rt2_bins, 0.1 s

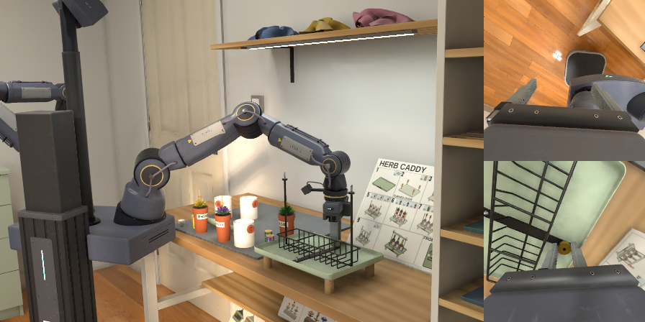R 134 -762 74, -1 0 -100, 100 1 -1, 26. L 221 268 288, 0 0 -100, 0 -100 0, 110. Base. Camera -1307 -1115 564, 90 40 -17, 40 -92 -4

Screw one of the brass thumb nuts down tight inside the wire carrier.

0 128 128 128 128 128 128 163 128 128 128 128 128 128 0 128 128 128
